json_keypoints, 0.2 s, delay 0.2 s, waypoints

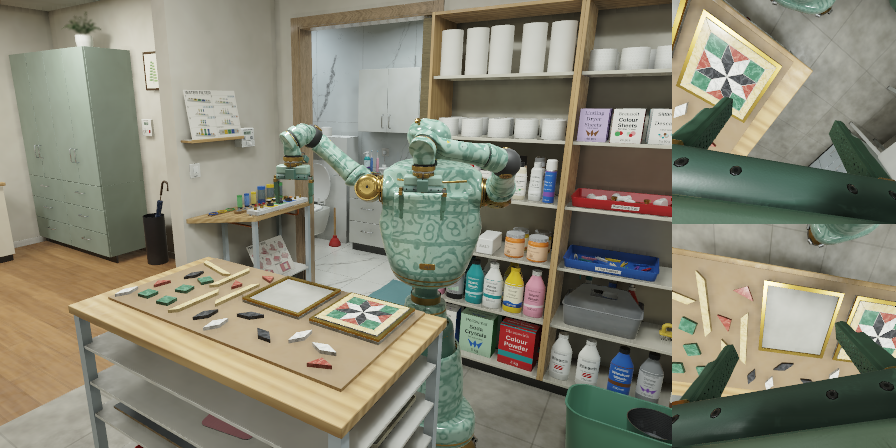R 318 -475 1218, 0 0 -100, 0 100 0, 110. L 475 -26 1219, 0 0 -100, 0 100 0, 110. Base. Camera 1869 -1 1555, -95 -20 -26, -20 98 0
{"right": {"points": [317.7, -474.5, 1338.1, 317.7, -539.6, 1218.1, 317.8, -409.6, 1218.1]}, "left": {"points": [474.7, -26.1, 1339.0, 474.6, 39.0, 1219.0, 474.6, -91.0, 1218.9]}, "base": [0.0, 0.0, 0.000]}

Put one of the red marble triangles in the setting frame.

{"right": {"points": [317.6, -473.7, 1338.9, 317.7, -538.9, 1219.0, 317.8, -408.9, 1218.7]}, "left": {"points": [474.6, -25.3, 1338.8, 474.5, 39.7, 1218.8, 474.6, -90.3, 1218.8]}, "base": [51.6, 21.8, 0.039]}
